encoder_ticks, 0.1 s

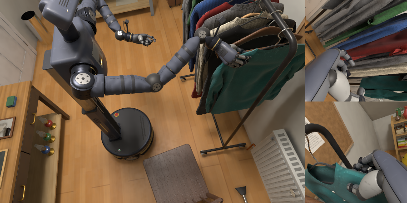R joints 69 0 -27 56 -33 -81 123, 820 -216 1400, 88 -4 -47, 0 -100 8, 21, tips 17 25 124, 23 61 126, 4 60 125, -12 60 122, -27 61 109. L joints 14 79 -70 134 125 46 42, 418 216 1165, 62 -79 -3, -70 -57 42, 37, tips 15 -11 113, 15 -83 115, 6 -44 74, -10 -40 66, -21 -39 59. Torso joints 934. Camera 388 -767 2151, -3 48 -88, 98 -15 -12
2834,2051,1738,2687,1676,1128,3451,21,17,25,124,23,61,126,4,60,125,-12,60,122,-27,61,109,2213,2950,1248,3573,3475,2569,2522,37,15,-11,113,15,-83,115,6,-44,74,-10,-40,66,-21,-39,59,934

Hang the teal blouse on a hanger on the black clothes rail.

2833,2051,1739,2686,1679,1125,3448,21,17,23,124,23,63,126,4,62,125,-12,61,122,-27,62,109,2213,2950,1248,3574,3476,2569,2521,38,15,-11,113,15,-83,115,6,-44,74,-10,-40,66,-21,-39,59,934
